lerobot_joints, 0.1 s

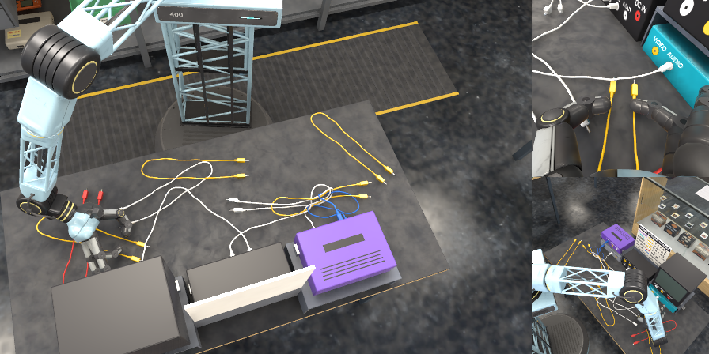R joints 27 79 -12 79 -108 -69 100, 725 -213 38, 27 74 -62, 96 -23 15, 28, tips 0 -27 158, 30 125 157, 0 25 160, -30 124 157. Torso joints 764. Base. Camera 1095 138 1374, -41 5 -91, 0 100 6
{"j1.pos": 27.4, "j2.pos": 79.5, "j3.pos": -12.2, "j4.pos": 78.6, "j5.pos": -107.5, "j6.pos": -68.7, "j7.pos": 100.3, "grip.pos": 18, "thumb_x.pos": 0.0, "thumb_y.pos": -26.6, "thumb_z.pos": 158.0, "index_x.pos": 30.3, "index_y.pos": 124.8, "index_z.pos": 156.9, "middle_x.pos": 0.0, "middle_y.pos": 24.5, "middle_z.pos": 160.0, "ring_x.pos": -30.3, "ring_y.pos": 124.5, "ring_z.pos": 157.2, "t1.pos": 764.2, "forward.pos": 0.0, "left.pos": 0.0, "turn_left.pos": 0.0}

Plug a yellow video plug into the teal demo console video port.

{"j1.pos": 27.0, "j2.pos": 79.1, "j3.pos": -11.7, "j4.pos": 80.4, "j5.pos": -106.2, "j6.pos": -67.5, "j7.pos": 99.5, "grip.pos": 18, "thumb_x.pos": 0.0, "thumb_y.pos": -26.6, "thumb_z.pos": 158.0, "index_x.pos": 30.3, "index_y.pos": 125.0, "index_z.pos": 157.1, "middle_x.pos": 0.0, "middle_y.pos": 23.8, "middle_z.pos": 160.1, "ring_x.pos": -30.3, "ring_y.pos": 124.3, "ring_z.pos": 157.3, "t1.pos": 764.2, "forward.pos": 0.2, "left.pos": 0.0, "turn_left.pos": 0.0}
